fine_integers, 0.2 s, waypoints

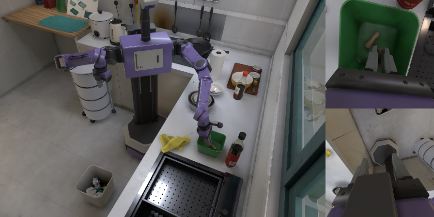R 331 -310 1077, 0 0 -100, -71 -71 0, 60. L 705 229 851, 22 26 -94, 77 -63 0, 15. Base. Camera 1386 -251 1899, -68 19 -70, 26 97 2
33118,-30971,107681,-29032,11992,-38,5958,70463,22891,85075,-26714,-12650,-4710,1537,0,0,0

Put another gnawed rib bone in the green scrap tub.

33110,-30955,107689,-29045,11996,-43,5958,70530,22965,83358,-26726,-12783,-4687,943,2,0,3
